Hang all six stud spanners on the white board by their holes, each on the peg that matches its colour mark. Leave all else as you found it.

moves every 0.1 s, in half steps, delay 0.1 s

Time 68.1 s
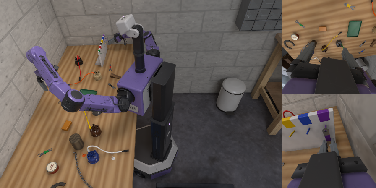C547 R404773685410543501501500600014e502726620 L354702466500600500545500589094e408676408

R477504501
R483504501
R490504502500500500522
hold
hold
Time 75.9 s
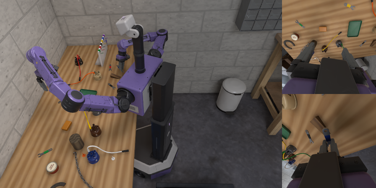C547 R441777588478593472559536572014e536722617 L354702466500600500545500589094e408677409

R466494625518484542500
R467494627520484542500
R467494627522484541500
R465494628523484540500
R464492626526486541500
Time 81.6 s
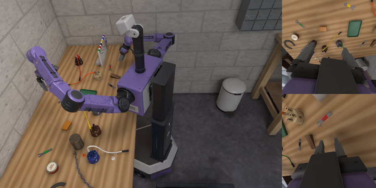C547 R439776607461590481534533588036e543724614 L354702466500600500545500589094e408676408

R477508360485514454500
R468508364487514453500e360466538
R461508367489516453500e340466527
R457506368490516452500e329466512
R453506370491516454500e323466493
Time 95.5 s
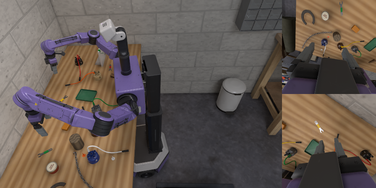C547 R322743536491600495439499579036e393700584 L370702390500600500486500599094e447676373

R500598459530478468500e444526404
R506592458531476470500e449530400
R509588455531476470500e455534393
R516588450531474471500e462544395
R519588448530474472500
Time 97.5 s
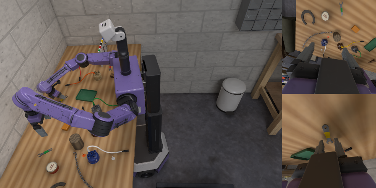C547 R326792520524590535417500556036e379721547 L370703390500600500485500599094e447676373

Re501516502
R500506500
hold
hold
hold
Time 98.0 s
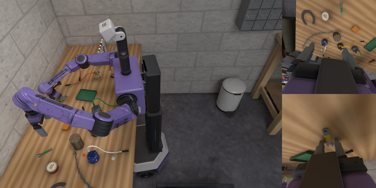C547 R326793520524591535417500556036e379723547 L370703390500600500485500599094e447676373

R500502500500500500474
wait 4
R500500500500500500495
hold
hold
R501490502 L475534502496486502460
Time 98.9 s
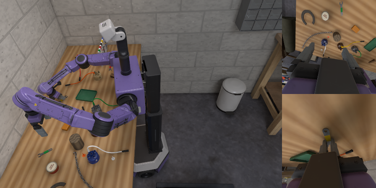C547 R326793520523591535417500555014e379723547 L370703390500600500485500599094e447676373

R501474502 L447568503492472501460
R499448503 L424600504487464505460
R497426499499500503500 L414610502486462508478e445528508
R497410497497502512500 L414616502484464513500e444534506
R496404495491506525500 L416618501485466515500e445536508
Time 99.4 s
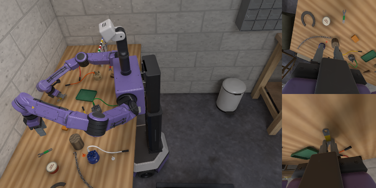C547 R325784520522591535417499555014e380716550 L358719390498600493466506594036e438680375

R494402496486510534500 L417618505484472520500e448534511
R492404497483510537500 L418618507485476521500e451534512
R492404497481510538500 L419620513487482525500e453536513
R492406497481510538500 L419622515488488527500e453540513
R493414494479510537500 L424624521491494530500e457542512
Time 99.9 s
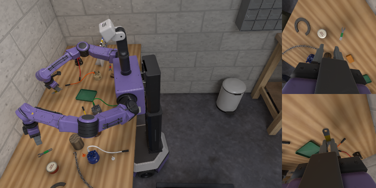C547 R324764519500597524423485561014e384703566 L340744391488597481447510584036e426688378

R493430494480510535500 L429624528493498529500e460544513
R494456496484508524500 L439626537495502528500e462546512
R497478499492504512500 L450626541498506527500e463548511
L462618538500508522500e471546508
L474604531503508516500e476542506
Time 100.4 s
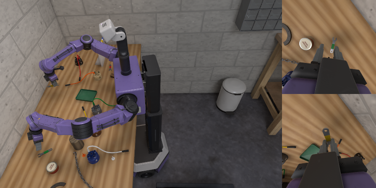C547 R323753518483597514430478568014e388699573 L328768397472593476445505583036e419695381

L487568521502506510500
R500500500 L494534511
hold
hold
hold
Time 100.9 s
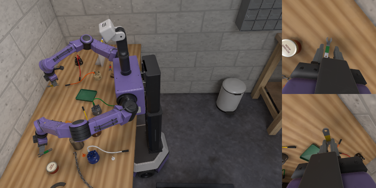C547 R323753518482597514430478568014e388699573 L324782401464591478448500585036e415701382

L496526495501500502500
L492548491
L494560492
L496552495
L498538501
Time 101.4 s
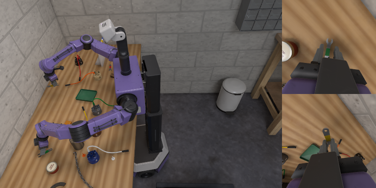C547 R323753518482597514430478568014e388699573 L323790400464591478448500585036e414705383

L500526500
hold
hold
hold
L500502500500500500474
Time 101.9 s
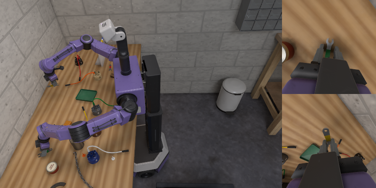C547 R323753518482597514430478568014e388699573 L323793400464591478448500585036e413706383

hold
hold
L500502500
hold
L500502500500500500495
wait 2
L501490502e504502494
L501474502
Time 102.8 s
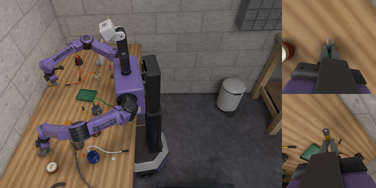C547 R323753518482597514430478568014e388699573 L323793400464591478448500585014e413706383

L500446500
L500422500499502498500
L500408500490514498500
L500404500481526495500e516462497
L499404498473534494500e515464500
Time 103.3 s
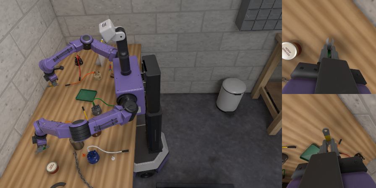C547 R323753518482597514430478568014e388699573 L323778400463590477454504589014e416700382

L498404496470536491500e514466503
L498404496470536491500
L498404496469538489500
L498404496469538489500
L500404496469536489500
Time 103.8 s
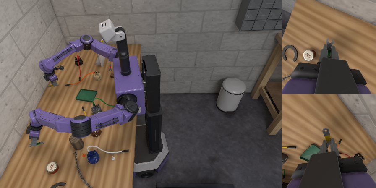C547 R323753518482597514430478568014e388699573 L323758399461586468481527594014e419692383

L501404497469536489500e509470511
L499406498469534487500e507474512
L499416498468534485500
L498432496470532487500
L499458498478522490500
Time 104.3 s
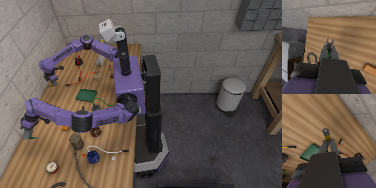C547 R323752518482597514430478568014e388699573 L323740398460582460506546588014e420687385

L499480498490512496500
hold
hold
L502500499500500500500
hold
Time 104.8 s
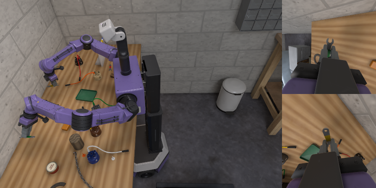C547 R323753518482597514430478568014e388699573 L323736398459581457514552584014e421685386

B498500497
B492500487
B483500472
R504496505 L502496506 B474501456
B466502443
R508496508 L504494509 B460502433
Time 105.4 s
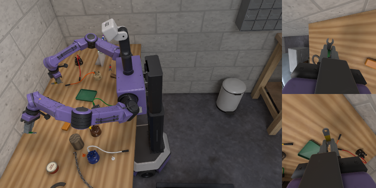C547 R333753533484597516436478574014e408699584 L322737413456581461522552583014e419685395

B456503428
L502498499 B454503424
R502498499 B454503424
B455503428
B459503432
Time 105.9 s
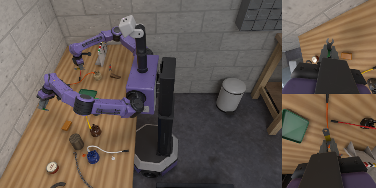C547 R374753570488598519458478588014e459699600 L332736458447581474542552574014e420685414

B464502442
B471502454
R494500496 B479501468
R494500496 L496504495 B489501482
hold
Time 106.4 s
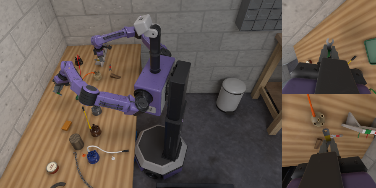C547 R405752588491597521474478594014e490699602 L344736485443580484555552566014e422685425

R492502497 L493504494
R495502498
hold
hold
hold
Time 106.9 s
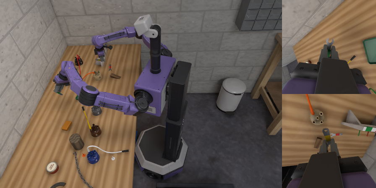C547 R405753588492597521474478594014e489699602 L344736484443581484555552566014e422685424

hold
hold
hold
hold
R505498528499502513500 B500500500
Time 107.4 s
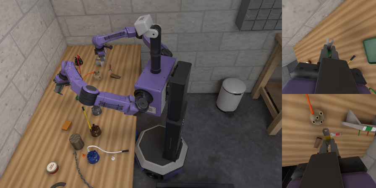C547 R405753588492597521474478594014e489699602 L344736485443581484555552565014e422685424

R512498560496504528500
R519498596495506539500
R528498618492506543500e614544569
R531496630492506543500e619550560
R530496633492506543500e616554548
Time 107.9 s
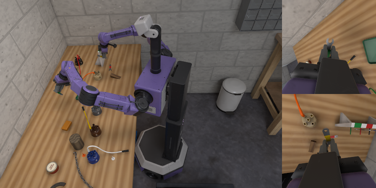C547 R408752604472594518482476595014e508705614 L344736485443581484555552565014e422685424

R529496631492506543500
R530498633492506543500
R532498632489506541500
R533500634489506541500
R532506632489506541500
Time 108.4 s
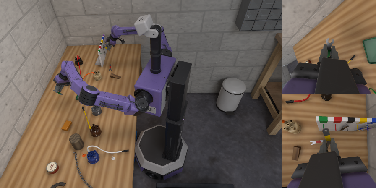C547 R414752632445583513493480598014e530714619 L344736485443581484555552565014e422685424

R531514628488504542500
R528534618488502542500
R522556604485502541500
R503582568485502541500
R478596535485502541500
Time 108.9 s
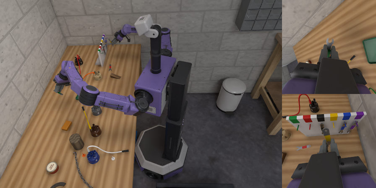C547 R419757655425566507499488599014e538719619 L344736485443581484555552565014e422685424

R450582510485502541500
R436552503486502539500
R448524500489502526500
hold
hold
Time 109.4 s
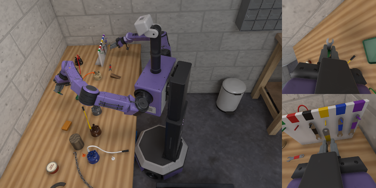C547 R411771661409542503502499600014e532727620 L344736485443581484555552565014e422685424

hold
hold
hold
hold
hold
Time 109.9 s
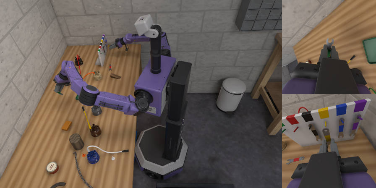C547 R410771660409542502502500600014e531728620 L344736485443581484555552565014e422685424

R499498498
hold
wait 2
R487502499
R478504500
R472506501e471516499
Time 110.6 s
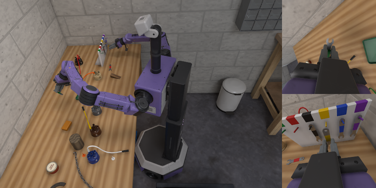C547 R408771660409542502502500600014e530728619 L344736485443581484555552565014e422685424

R474504500e477514497
R479504502e480512498
R483502501
R481504502
R476504499
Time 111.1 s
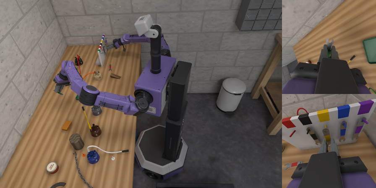C547 R403772660409542502502500600014e525730619 L344736485443581484555552565014e422685424

R474504500
R476504499
R483504501
R489504500501500502522
hold
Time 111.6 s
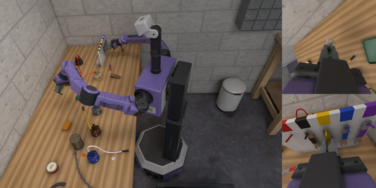C547 R399773660409542502502500600014e520731618 L344736485443581484555552565014e422685424

hold
hold
hold
hold
hold
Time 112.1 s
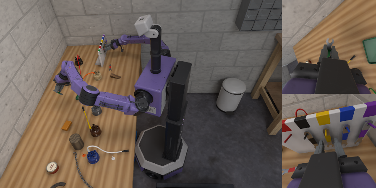C547 R399774660409541502502499600036e520732618 L344736485443581484555552565014e422685424

hold
R501498502
hold
hold
hold
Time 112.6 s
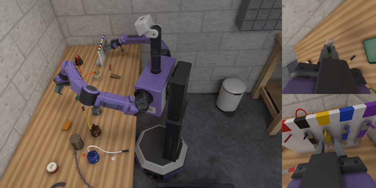C547 R399773660409541502502499600036e520732618 L344736485443581484555552565014e422685424

R514500498499498498500
R532500497
R558498497
R578490495
R595480479
R601466457
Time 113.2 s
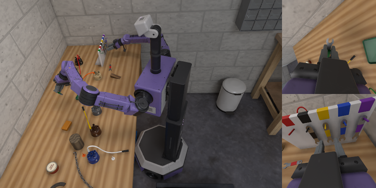C547 R409773660409542502502500600036e532729619 L344736485443581484555552565014e422685424

R593456428
R580450407
R567448391
R559448388
R550454398
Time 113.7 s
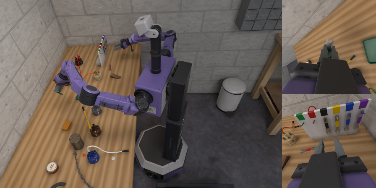C547 R427764644409542502502499600036e556723615 L344736485443581484555552565014e422685424

R539460418e558480473
R523474447e533484481
R511488474e514488492
hold
hold
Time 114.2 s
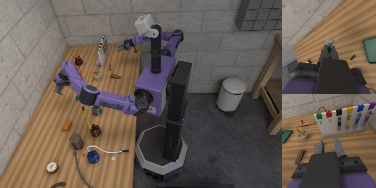C547 R433758631409542502502499600036e564720612 L344736484443581484555552566014e422685424

hold
hold
B501500497
B503500489
R500500500 B506500477
